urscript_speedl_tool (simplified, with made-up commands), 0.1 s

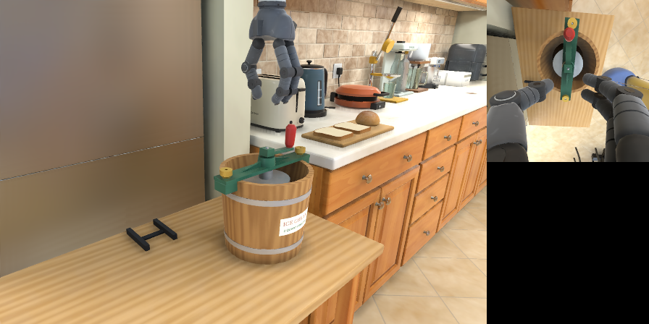R 60 121 812, 1 100 -1, 69 -1 -72, 50, tips 0 -37 176, 15 35 178, -15 36 178. Base. Camera 513, 1 34 94, 100 -2 0

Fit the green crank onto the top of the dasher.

halt
